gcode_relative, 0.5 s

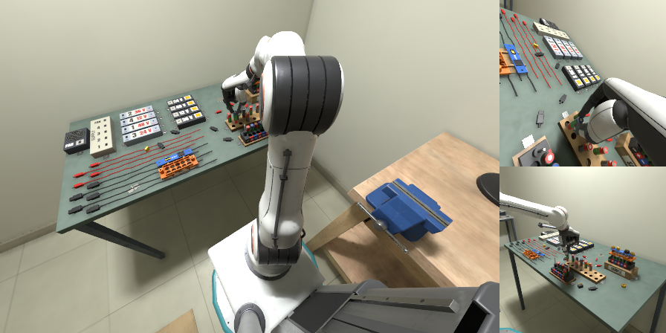R 612 -190 114, 4 1 -100, 89 45 4, 2, tips 22 50 176, 22 84 178, 9 63 96, -14 57 86, -30 57 77. Base. Camera 4 116 589, 50 -32 -80, -54 -84 0

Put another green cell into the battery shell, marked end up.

G91 G1 X-81.7 Y-58.5 Z43.6 A0.0 B0.0 C0.0 S0.0
M100 (middle) 0.2 1.4 -5.2
M100 (ring) -0.2 2.0 -4.3
M100 (little) -0.8 1.7 -4.0
